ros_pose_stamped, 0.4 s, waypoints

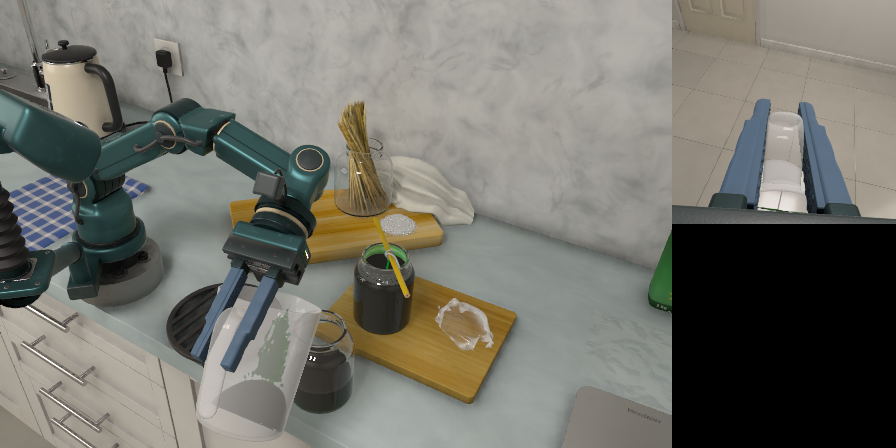R 167 -440 228, -53 -74 -42, -82 57 1, 22. Camera 189 -869 657, 18 81 -55, 98 -21 1
pose: {position: {x: 0.1674, y: -0.4395, z: 0.2281}, orientation: {x: 0.391, y: -0.745, z: 0.244, w: 0.481}}
gripper: {position: 0.0219}

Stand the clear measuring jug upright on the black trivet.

pose: {position: {x: 0.1463, y: -0.3778, z: 0.1967}, orientation: {x: 0.520, y: -0.761, z: 0.207, w: 0.327}}
gripper: {position: 0.0000}
